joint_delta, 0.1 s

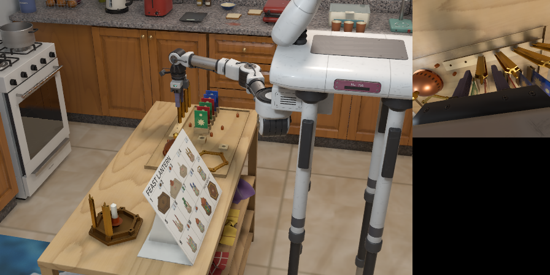R joints 72 94 -89 60 -86 92 -12, 730 -438 133, 1 0 -100, 0 -100 0, 45. Torso joints 670. Base. Camera 62 1663 1181, 22 -84 -49, -97 -24 -2

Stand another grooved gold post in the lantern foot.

R500501500502501501502460 B500500500
